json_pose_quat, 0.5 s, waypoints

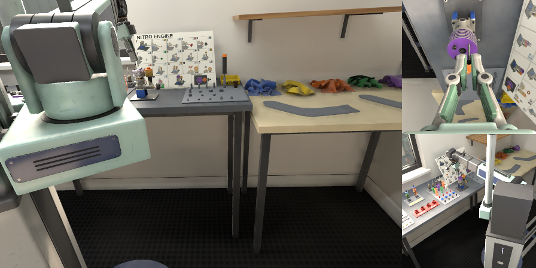R 278 545 1031, 18 -10 -98, 48 88 0, 5. Base. Camera 68 -543 1161, 39 81 -44, 89 -45 -5
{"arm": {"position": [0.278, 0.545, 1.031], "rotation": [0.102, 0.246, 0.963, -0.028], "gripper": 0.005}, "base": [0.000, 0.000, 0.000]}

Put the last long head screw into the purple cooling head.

{"arm": {"position": [0.278, 0.545, 1.016], "rotation": [0.103, 0.246, 0.963, -0.024], "gripper": 0.000}, "base": [-0.001, 0.000, -0.001]}
